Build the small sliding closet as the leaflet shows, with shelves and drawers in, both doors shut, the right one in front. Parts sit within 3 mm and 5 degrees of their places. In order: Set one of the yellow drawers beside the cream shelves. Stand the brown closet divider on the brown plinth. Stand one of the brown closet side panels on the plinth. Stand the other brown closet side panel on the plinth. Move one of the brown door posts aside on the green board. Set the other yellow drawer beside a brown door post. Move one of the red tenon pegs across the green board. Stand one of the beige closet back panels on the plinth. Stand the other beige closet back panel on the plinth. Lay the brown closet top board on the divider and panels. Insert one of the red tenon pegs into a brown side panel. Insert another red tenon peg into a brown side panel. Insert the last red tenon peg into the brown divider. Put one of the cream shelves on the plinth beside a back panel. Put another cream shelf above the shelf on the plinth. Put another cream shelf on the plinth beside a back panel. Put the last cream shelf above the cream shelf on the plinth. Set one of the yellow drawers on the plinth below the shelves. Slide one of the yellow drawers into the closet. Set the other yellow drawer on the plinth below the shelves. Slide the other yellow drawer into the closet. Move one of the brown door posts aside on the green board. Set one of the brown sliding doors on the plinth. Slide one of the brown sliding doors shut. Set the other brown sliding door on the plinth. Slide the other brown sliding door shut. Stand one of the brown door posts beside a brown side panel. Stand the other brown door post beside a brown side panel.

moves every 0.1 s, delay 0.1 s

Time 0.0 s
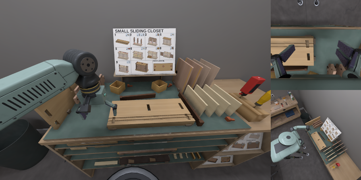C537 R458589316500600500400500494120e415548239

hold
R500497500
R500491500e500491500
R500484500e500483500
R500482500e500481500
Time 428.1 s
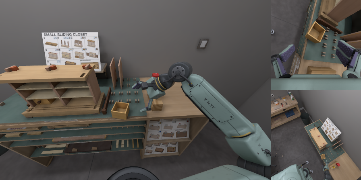C537 R495586343442580516466458584120e583579272

R465499519495485491500
R465499519495485490500
R467499517495485490500
R471499513495485491500
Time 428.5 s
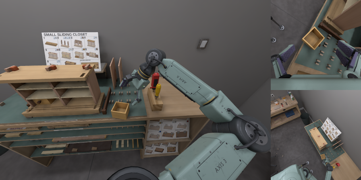C537 R481586350452588497443472577120e571568296

R479497505495484493500
R487497498495484495500
R495501496495484497500
R499507498493484498500e484500517
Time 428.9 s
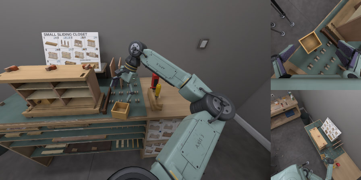C537 R475585351461590482426481565120e560565308

R501515504491485499500e483500517
R501520510489486499500e481499517
R502524513488486500500e478499519
R502524514488486500500e476499519
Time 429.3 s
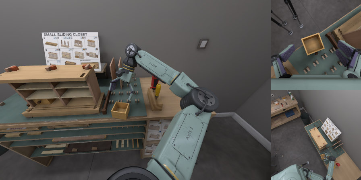C537 R475591353469587461413491549120e552565315

R502524514488486500500e473503521
R501524514488487500500e470505522
R501524513488487500500e469504520
R501521511489488500500e466489516
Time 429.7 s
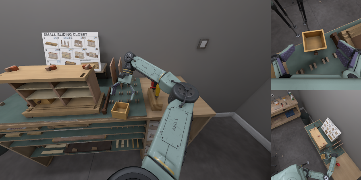C537 R476603360480576438404498529120e540567324

R501515509493491500500e471482510
R501509506496494500500e479483504
Re489489502
hold
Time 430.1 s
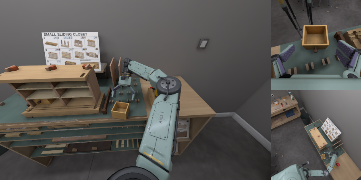C537 R476607363486570430402500520120e530560327

R501500500
R501500500
hold
hold
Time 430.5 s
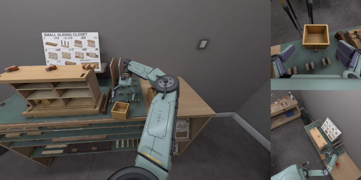C537 R476608363486571431402500520120e530560327

hold
R499505495
R498511489
R497517484
R496519481
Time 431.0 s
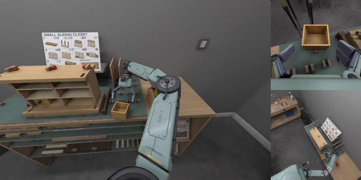C537 R475612359486571431402500519120e534561326

R497518483
R498513488
R498508492e504499497
R499505495
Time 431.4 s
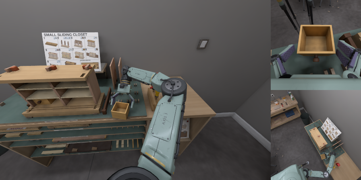C537 R474618353486571431402500519120e537562324

R500502498
hold
hold
R500500500500500500460
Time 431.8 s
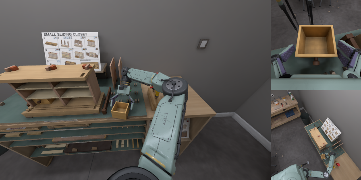C537 R474618352486571431402500520120e538562324

R500500500500500500460
R500500500500500500460
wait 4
R500500500500500500460
R500500500500500500460
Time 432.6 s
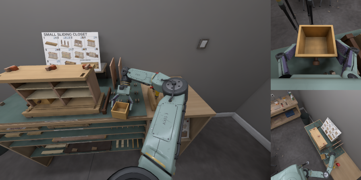C537 R474618352486571431402500520095e538562324

R500500500500500500460
R500500500500500500490
R500500500500500500490
R500500500500500500490
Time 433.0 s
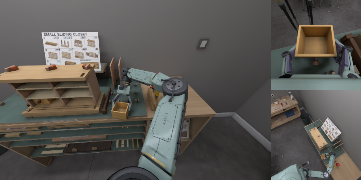C537 R474618352486571431402500520092e538562324

hold
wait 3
R500492505501500499500
R499483507502501498500
R490474495507502495500
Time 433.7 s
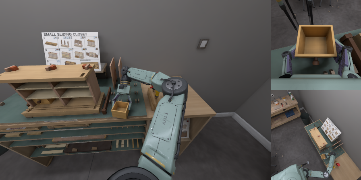C537 R474613354487573433402501521092e537560324

R481471479512504492500
R475469470516504491500e507464480
R474469468516505491500e508478485
R474469469515505490500e505489491
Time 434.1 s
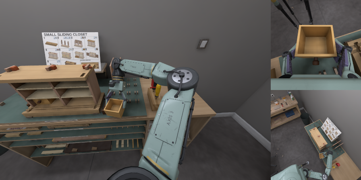C537 R465602343493586449404508527092e539547317

R474468468515505490500e499493497
R474468468516505490500e492495502
R475470469516505491500e486495505
R477477472514505493500e483498508
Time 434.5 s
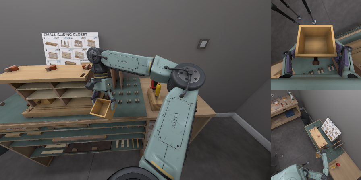C537 R453588328504597474409514538092e536544317

R477486475512506495500e483502510
R481501482509506500500e491510511
R483516489507506506500e503515507
R486531497504507512500
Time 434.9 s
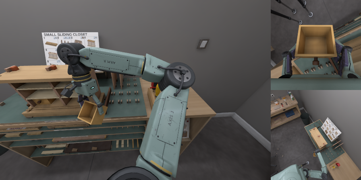C537 R445590321500599487412506547092e532546320

R488540501503508515500
R486538503502509517500
R483528503501510517500
R478516502501512516500
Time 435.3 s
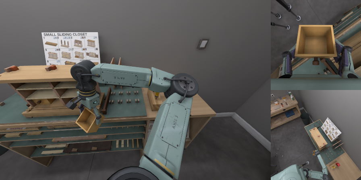C537 R438604322476597491421485559092e541558321

R474505501501514514500
R471495500501515513500
R469490500500516513500
R469488500500515513500
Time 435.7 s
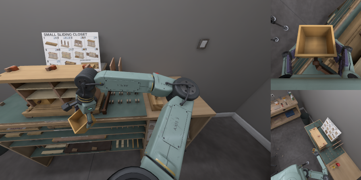C537 R427603322460591499437473573092e542560321

R468488500500515513500
R468487500500516513500
R468487500500516512500
R469488500500516512500e487488503
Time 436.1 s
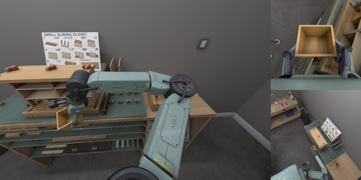C537 R414598322445583509461464585092e538555322

R469489500500516512500e483498508
R472491502500517511500e482499509
R474494503500517510500e478501510
R477497504499518509500e476505512
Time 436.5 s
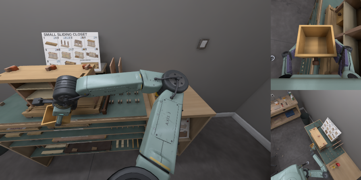C537 R401594322437573525491461591092e529554325

R481499504498517507500e477502510
R489500503499511505500
R496500501
hold
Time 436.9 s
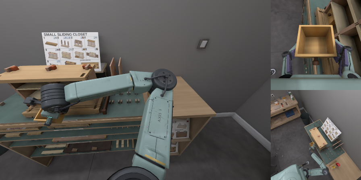C537 R397594323436570533506462592092e523554328

hold
R494503503498508501500e486501504
R488505505497515503500e473510511
R484506506497519505500e468510512
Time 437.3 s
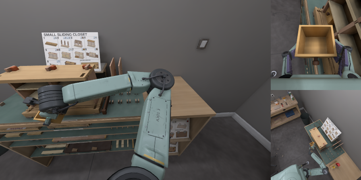C537 R393595325439569539520465592092e518556330

R485506507497520505500e467501507
R486505506497519505500
R485505506497518505500
R485506506497518505500
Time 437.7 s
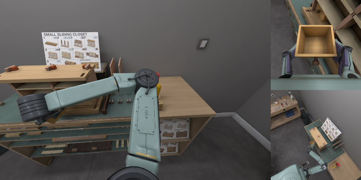C537 R388597327446567551544471585092e504556332

R486506506497519504500
R486506506497519504500
R486505506497519505500
R485506506497519505500
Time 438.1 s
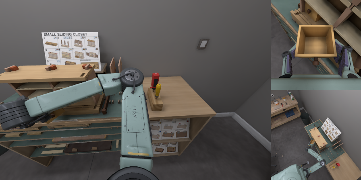C537 R382600330457567561568479570092e489555332

R486506505497518505500
R486506505497518505500
R486506506497519504500
R485506506497519504500
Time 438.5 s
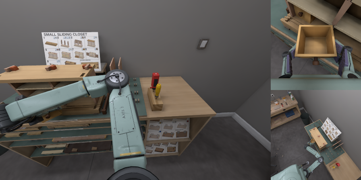C537 R375602332471567568586487550092e475557330

R485506505497519505500
R486506505497518505500e471500490
R486506505497518505500e471500489
R487504505498517505500
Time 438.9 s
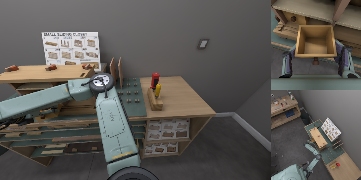C537 R369606335487570571598496522092e462558326

R488505506498516504500
R491505508498512503500
R495504508499506502500
R498502506500502501500
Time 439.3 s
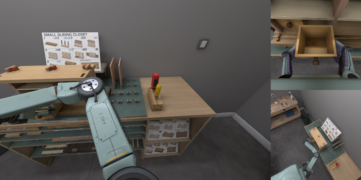C537 R365608338495571571600500507092e454561323

R499501504
R499500502
hold
hold
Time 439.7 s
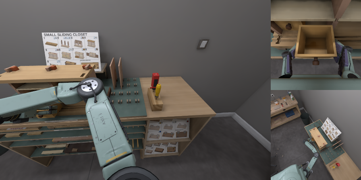C537 R365608339495571571600500507092e454562323

hold
R500500500
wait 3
R500499502
R500499504
R499499505
R499500505501501501500
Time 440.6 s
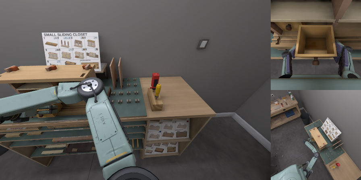C537 R365608340495571571600500507092e454562323

R500500506
R500500506500500500500
R500500506
R499500506
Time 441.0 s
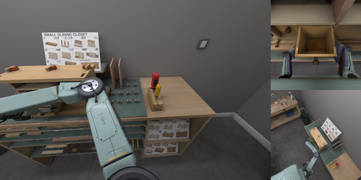C537 R365608342495570571600500506092e455562324

R500500506
R500500506
R500500506
R500500505
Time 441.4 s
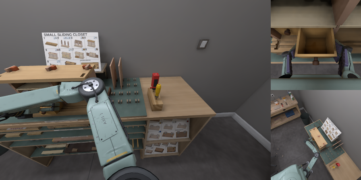C537 R365608345495571571600500506092e455562324

R500500505
R500500506
R500500505
R500500503
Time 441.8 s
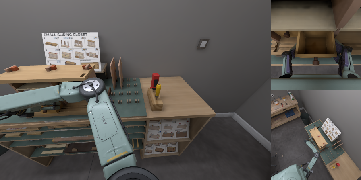C537 R365608347495570571600500506092e456562324

hold
hold
R500500500500500500515
hold
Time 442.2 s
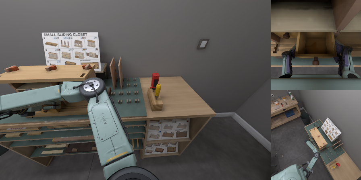C537 R365608348495570571600500506092e456562324

hold
hold
hold
hold
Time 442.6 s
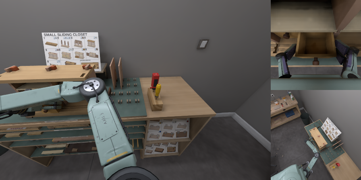C537 R365608348495570571600500506108e456562324

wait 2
R500500494
R500499487
R501498476501500500500
R502498470503500500460
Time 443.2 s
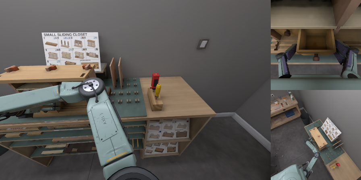C537 R365607342495570571600500506108e455562324

R501499474507500501460
R501501482511500501460
R501502490515500500460
R500502494517500500464
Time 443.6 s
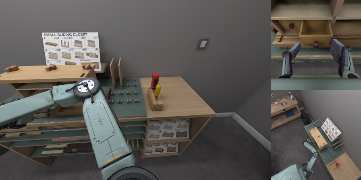C537 R365608334494558581600501507083e451560321

R500502496518500501500
R500502497519500501500
R500503497519500501500e483495486
R500502496519500501500e482491483
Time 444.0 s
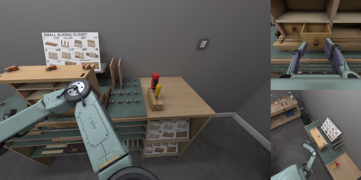C537 R365609333493531595600500507056e445559317

R500501496518500501500e482496484
R500501496518500501500e482503486
R500502498517500501500e484506488
R500502502514500501500e486502488
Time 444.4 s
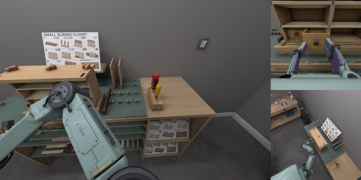C537 R365609331493508599600500507056e438559310

R500501511509500501500
R499500519
R499501527
R498501529500500500500e507497505
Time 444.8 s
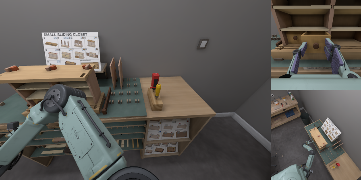C537 R365609340493500600600500507056e437559310

R498500532
R498499531
R498500529
R499500522
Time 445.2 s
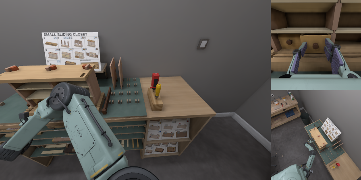C537 R364609351493500600600500507056e440559312

R499500516
R499500510
R500500506
R500500503
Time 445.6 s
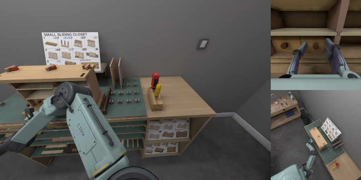C537 R364609356493500600600500507056e441559314

hold
hold
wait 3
R500499494
R501498486
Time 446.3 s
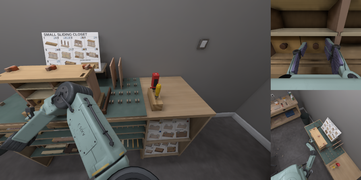C537 R364609356493500600600500507056e441559314

R502495474500500499500
R503492466499500498482
R505486465497497496500
R508481469496495492500e509472494
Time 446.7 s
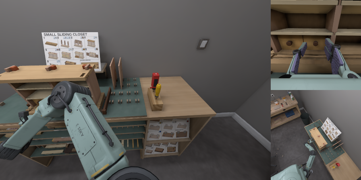C537 R365607345492501600600498508054e441555312

R510474476494493489500
R511470480492492487500e528466502
R513468483491491485500e536475511
R513469483491490485500e537485515
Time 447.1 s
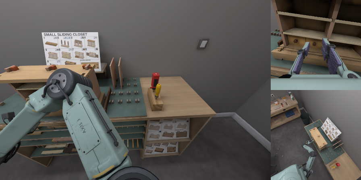C537 R369596335482513598597484520038e452542313

R512468483491490485500e536491515
R512469484492490485500e533497515
R513471485492490485500e531503516
R515474487493490485500e528509517
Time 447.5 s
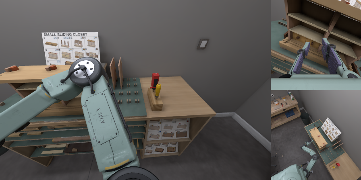C537 R374583327472530591587467537038e466540319

R517479490494489485500e526515518
R520485494495489485500e528511515
R522492498496488486500e533504511
R524497501496487486500
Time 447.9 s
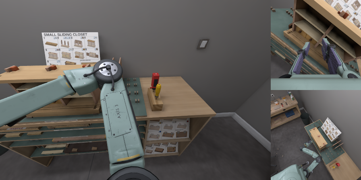C537 R382575323466544583571454553038e478544325

R526502503497487486500
R527505505498487486500
R527506505498486486500
R528506505497486486500
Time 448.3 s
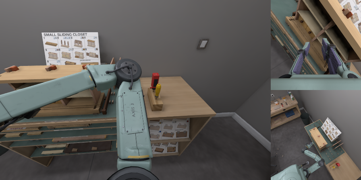C537 R395576325460556573545443569038e496546328

R527506505497487486500
R528506505498486486500
R528506505498486486500
R528506505498487486500
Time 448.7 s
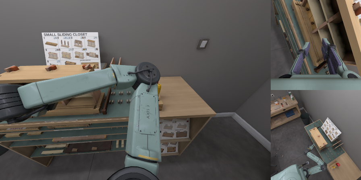C537 R405578327458565564521439576038e512550329

R527506505497487486500e529514499
R528506505497486486500e528516498
R528507507498487486500e526514497
R530508509500487486500
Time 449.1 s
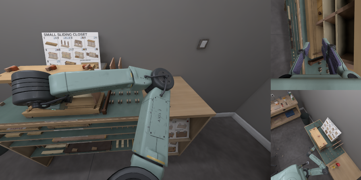C537 R417581329461575553493440580038e524556328

R531509513501488485500
R533510518502488485500e529502488
R535512524504489485500e530501486
R537513528507490485500
